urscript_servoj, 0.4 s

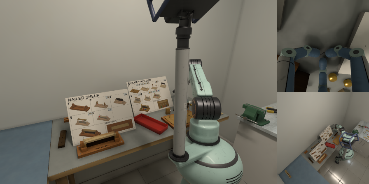R joints 33 56 67 4 53 53, 525 -350 5, 0 0 -100, 2 -100 0, 15, tips 0 -16 133, 13 8 133, -13 8 133. Torso joints 306. Base. Camera -488 617 634, 84 -41 -35, -44 -90 0
servoj([0.5779, 0.9716, 1.1681, 0.0747, 0.9195, 0.9282])
rq_move(229)
set_thumb([0.000, -0.016, 0.133])
set_index([0.013, 0.008, 0.133])
set_middle([-0.013, 0.008, 0.133])
set_torso([0.306])
set_base([0.000, 0.000, 0.0000])

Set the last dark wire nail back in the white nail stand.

servoj([0.5775, 0.9769, 1.1674, 0.0749, 0.9149, 0.9456])
set_thumb([0.000, -0.015, 0.133])
set_middle([-0.013, 0.008, 0.132])
